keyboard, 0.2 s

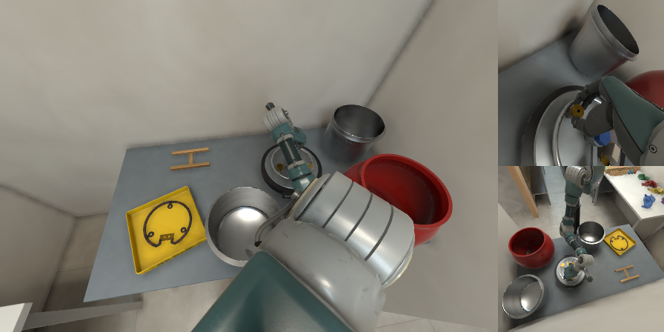R 187 629 528, 0 100 0, 96 0 28, 19, tips 15 31 124, 25 65 126, 6 64 125, -10 43 56, -22 41 51. Base. Head -48 56. Camera 733, 0 83 56, 100 0 0

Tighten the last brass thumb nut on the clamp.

> x15 thumb 0 -3 1 index 0 2 0 middle 0 1 1
